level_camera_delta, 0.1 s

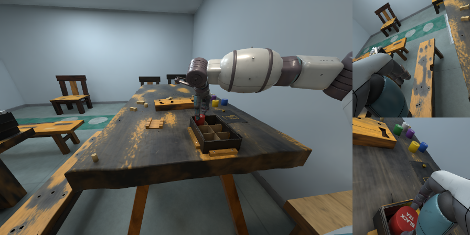R 136 247 593, -1 100 0, 61 0 79, 31, tips 21 23 153, 21 93 155, 9 56 79. L -480 40 172, 0 100 0, 56 0 -83, 119, tips 21 14 152, 30 -130 154, 6 -130 154. Base. Head -34 24. Camera 1326, 0 41 91, 100 0 0

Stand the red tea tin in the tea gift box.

R500504501500500500485t500511499i501489499m500500500 L500500500 B500500500
